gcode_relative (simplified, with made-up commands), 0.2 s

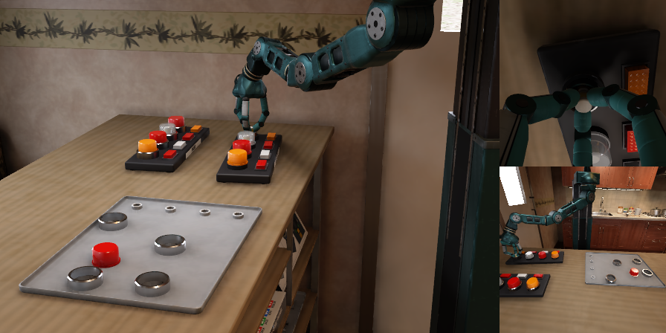R 362 -577 900, 0 0 -100, -69 73 0, 10, tips 0 -12 150, 12 7 151, -12 7 151. Base. Camera 390 1317 1405, -1 -95 -31, -100 2 -1

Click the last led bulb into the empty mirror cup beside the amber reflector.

G91 G1 X0.0 Y-0.5 Z-1.2 A0.0 B0.0 C0.0 S0.0
M100 (thumb) 0.0 -27.1 21.0
M100 (index) 31.5 18.0 34.6
M100 (middle) -32.0 17.5 34.5
